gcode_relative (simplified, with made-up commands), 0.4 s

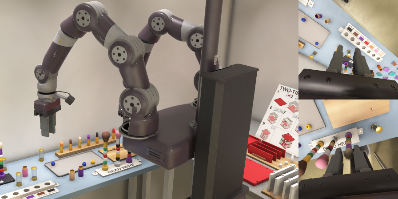R 355 -66 152, 0 0 -100, -24 -97 0, 28. L 395 311 242, -1 -1 -100, -34 94 0, 26. Base. Camera -883 1168 902, 64 -69 -33, -72 -69 5

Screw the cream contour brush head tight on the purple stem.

T1 G91 G1 X-0.7 Y-0.3 Z0.0 A0.1 B0.0 C7.0 S13.6
